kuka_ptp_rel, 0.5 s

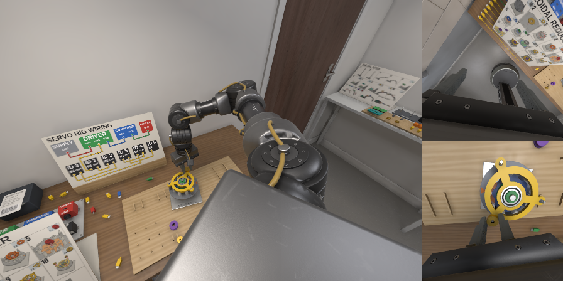R joints 73 63 -91 102 -75 -11 151, 439 -448 130, 0 0 -100, 39 92 0, 26. L joints 131 40 -123 97 -83 30 140, 521 359 445, 0 0 -100, 0 -100 0, 110. Torso joints 854. Base. Head -60 42. Camera 92 -73 757, 37 -64 -67, -87 -50 0

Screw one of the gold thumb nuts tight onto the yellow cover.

R: PTP_REL {A1 0.47, A2 0.13, A3 -0.78, A4 -0.03, A5 0.42, A6 0.13, A7 -22.26}
R: GRIP(30.9)
L: PTP_REL {A1 0.01, A2 -0.02, A3 0.02, A4 0.04, A5 0.00, A6 0.00, A7 0.06}
